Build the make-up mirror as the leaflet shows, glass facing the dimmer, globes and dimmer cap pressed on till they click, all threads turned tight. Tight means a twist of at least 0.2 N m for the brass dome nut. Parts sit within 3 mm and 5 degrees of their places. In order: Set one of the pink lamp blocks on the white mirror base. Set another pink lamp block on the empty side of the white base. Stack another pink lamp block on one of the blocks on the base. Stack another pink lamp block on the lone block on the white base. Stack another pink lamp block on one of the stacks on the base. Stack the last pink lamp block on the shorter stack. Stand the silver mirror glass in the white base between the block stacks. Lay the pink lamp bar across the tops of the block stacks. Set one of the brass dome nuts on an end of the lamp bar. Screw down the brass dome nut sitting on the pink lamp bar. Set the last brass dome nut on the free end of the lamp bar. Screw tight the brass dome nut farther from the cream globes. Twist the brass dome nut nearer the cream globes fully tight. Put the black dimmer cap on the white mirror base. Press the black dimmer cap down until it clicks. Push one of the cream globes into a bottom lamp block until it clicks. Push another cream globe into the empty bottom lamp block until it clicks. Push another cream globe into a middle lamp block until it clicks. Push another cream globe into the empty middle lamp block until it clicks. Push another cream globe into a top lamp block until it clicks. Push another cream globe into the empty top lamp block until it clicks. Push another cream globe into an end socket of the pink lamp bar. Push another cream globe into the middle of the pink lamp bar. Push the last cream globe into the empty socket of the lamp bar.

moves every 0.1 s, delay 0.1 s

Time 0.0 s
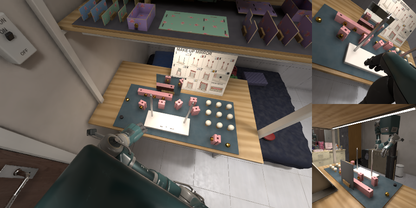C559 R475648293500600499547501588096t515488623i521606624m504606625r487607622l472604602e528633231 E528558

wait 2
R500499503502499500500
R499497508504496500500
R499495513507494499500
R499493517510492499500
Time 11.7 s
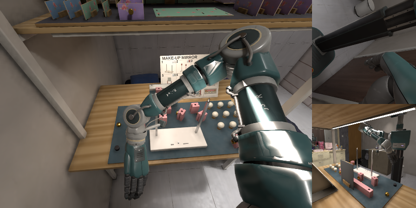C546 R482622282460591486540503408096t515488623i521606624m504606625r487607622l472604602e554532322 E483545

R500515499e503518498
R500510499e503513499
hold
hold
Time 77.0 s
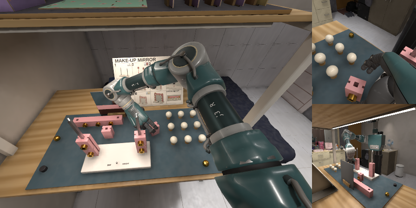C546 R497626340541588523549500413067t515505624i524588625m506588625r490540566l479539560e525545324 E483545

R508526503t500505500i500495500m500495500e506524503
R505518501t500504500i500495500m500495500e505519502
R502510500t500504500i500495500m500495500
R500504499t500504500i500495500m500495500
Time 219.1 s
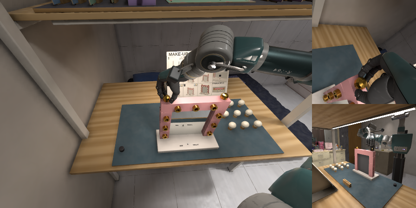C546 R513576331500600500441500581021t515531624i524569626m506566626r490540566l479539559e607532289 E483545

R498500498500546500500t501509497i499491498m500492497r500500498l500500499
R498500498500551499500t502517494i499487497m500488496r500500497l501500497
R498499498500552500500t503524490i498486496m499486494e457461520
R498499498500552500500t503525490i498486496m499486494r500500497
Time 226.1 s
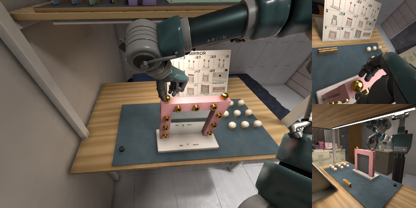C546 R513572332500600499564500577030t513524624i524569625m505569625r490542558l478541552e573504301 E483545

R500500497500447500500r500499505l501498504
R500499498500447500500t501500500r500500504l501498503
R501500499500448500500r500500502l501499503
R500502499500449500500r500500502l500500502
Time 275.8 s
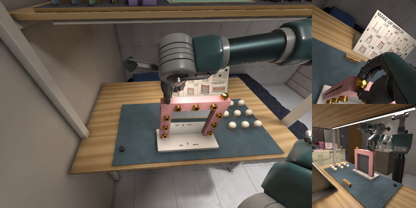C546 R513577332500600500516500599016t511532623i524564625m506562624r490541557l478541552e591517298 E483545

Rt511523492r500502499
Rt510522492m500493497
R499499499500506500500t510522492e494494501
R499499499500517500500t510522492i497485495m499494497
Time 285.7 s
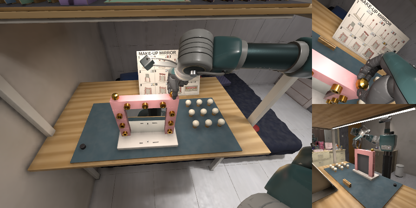C546 R518577338499600500504500600016t512532623i525562624m507565624r490543556l478541551e599525296 E483545

R499498501500524499500
R500498500500511499500t513531486i496486495
Rt515532485
hold
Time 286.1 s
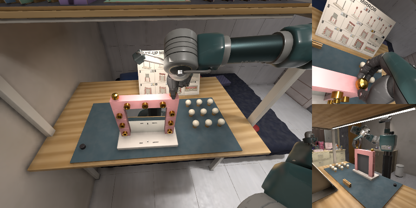C546 R518577338500600500525500597016t510532623i525562624m507565624r490543556l478541551e594521299 E483545

hold
R500499500500517500500t516531485
R500499500500531500500e473483512
R500498500500526499500t517531486
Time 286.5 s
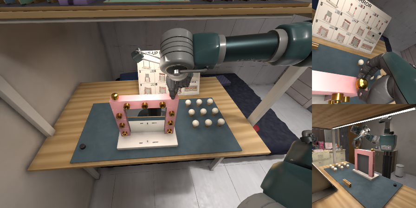C546 R518577338499600500544501590016t510532623i525562625m507564624r490543556l478541551e588517301 E483545

R500498500
hold
Rt517531485
Rt513524491i497490497m499489496
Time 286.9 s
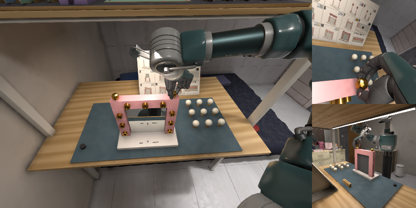C546 R518577338500600500552500586016t513532624i525562624m507564624r490543556l478541551e586516302 E483545

R501497500t505508498i499497499m499496499
R501496500t499500500i500501500m500501500
R501495500t499499500
R500493499t500499500i500502500m501502500
R499487498t500500499i500502500m500503500
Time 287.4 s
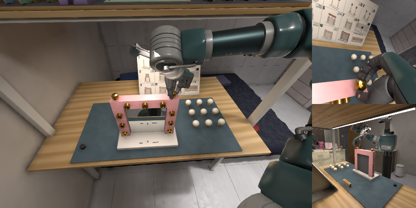C546 R518576339500600500552500585022t512527624i526564625m507565624r490543556l478541551e586516302 E483545

R499480498t500496499i500506500m500506500r500499501l500499501
R499474499t501491500i499509501m500509501r500499502l501498503
R499472499t502492501m500507501r500498506l501498505
R499481498m500503501r500499504
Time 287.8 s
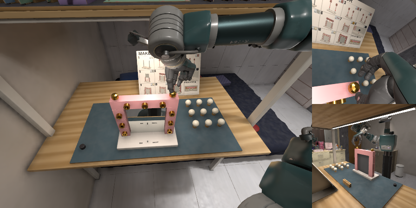C546 R518565339500600500553500585037t513521624i525572625m507574625r490542558l479540554e586512299 E483545

Rt502498500i499502500r500497504
R499499499r500499505l500500502
hold
Rl500500502
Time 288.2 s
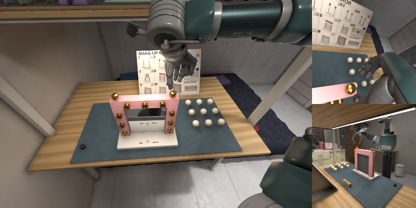C546 R518564339500600500553500585039t515519624i524574625m507574625r490540564l479539557e586512299 E483545

Rl500500502
Rt500499500i500502500r500500501
Rt500493502i498510502m499491495
Rt500482501i496521501m498478479
Rt500474500i493525499m499471460
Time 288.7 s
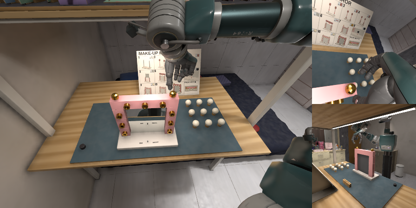C546 R518564339500600500553500585047t515512626i522584627m506564619r490540566l478539559e586512299 E483545

Rt500476498i494522497m501480456
Rt500484497i495512497m501492471l501500501
hold
Rm500500496
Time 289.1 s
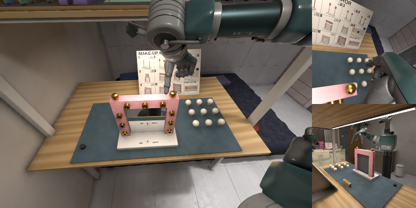C546 R518564339500600500553500585070t515489623i516605624m506544577r490540566l479539559e586512299 E483545

hold
hold
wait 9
R482499498503498502500t500509502i500497501
R462500497505496504500t501514502i500492502e476489509
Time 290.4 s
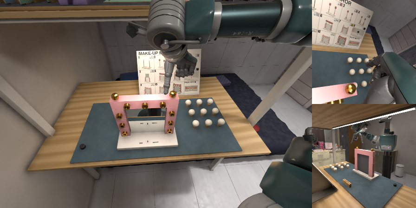C546 R516563339499600501552500585070t515489623i515605624m506544574r490540566l479539560e584511300 E483545

R444500496507494505500t500516501i500489501e463485513
R436500496507493505500t500512500i500488500e456486514
R433501495508493506500t500510500i500489500e452490514
R433502494508493507500t500507500i500488500e451493512
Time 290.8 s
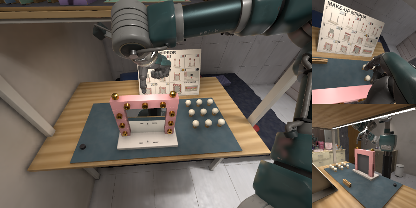C546 R491564338491599511544494590046t515506624i515590625m506544574r490540566l479539560e566505305 E483545

R434505492507492507500t500507500i500488500e451496511
R435510490507492507500t500505500i500496500e450500510
R436517486506492508500t500504500i500496500e450505509
R438523483505492508500t500503500e450509508
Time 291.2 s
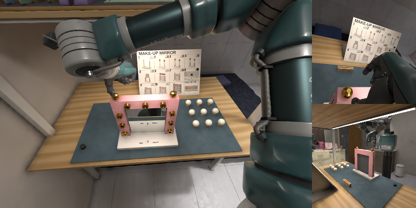C546 R466567335482597518536490593035t515513624i515581625m506544574r490540566l479539560e549504308 E483545

R443530481503493507500i500495500
R448537479502493507500t501514498i501484498m500500498r500501498l500500498
R453543479501493507500t500503500i500497500m500499500r499500500l499500500
R456546479501492508500t500499500i500504500m500500501l500500501
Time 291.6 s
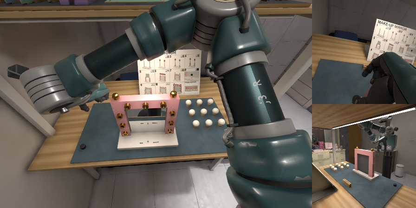C546 R441583326469593519526490596019t516522624i516569625m506544573r490540565l479539559e524512312 E483545

R460550481500491509500i499509501m500500501r500500501l500500501
R463554484499490509500
R467557489497489510500t500498500e483555516
R471559494496489512500e492561517
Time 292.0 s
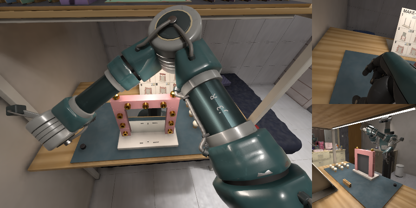C546 R426602319457589513515493599030t515516624i515578626m506544574r490540566l479539560e513523314 E483545

R479557499496490511500
R486550500497492509500
R492538501499495506500
R497526501500497503500
